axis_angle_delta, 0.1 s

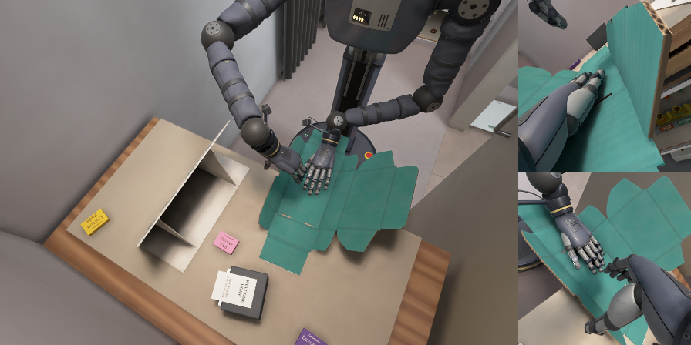R 539 -97 959, 7 -15 -99, -28 95 -17, 88, tips 15 -5 124, 21 98 125, 4 98 125, -13 99 122, -28 98 106. L 441 -13 782, 39 1 -92, -92 -3 -39, 29, tips 55 -104 74, 27 -143 97, 4 -153 102, -18 -145 97, -40 -122 85. Base. Camera 946 64 1782, -40 -24 -89, -41 91 -7

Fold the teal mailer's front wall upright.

right position: 2.8 0.5 -3.4; rotation: 0.02 0.20 0.98 5.1; gripper: 8.8; thumb: 0.0 0.0 0.0; index: 0.0 0.0 0.0; middle: 0.0 0.0 0.0; ring: 0.0 0.0 0.0; little: 0.0 0.0 0.0
left position: -0.7 0.1 -1.7; rotation: 0.05 1.00 -0.08 4.9; gripper: 1.4; thumb: 0.0 0.0 0.0; index: 0.1 0.9 0.9; middle: 0.1 2.2 1.9; ring: 0.2 0.5 0.6; little: 0.0 0.0 0.0
base: 0.0 0.0 0.0
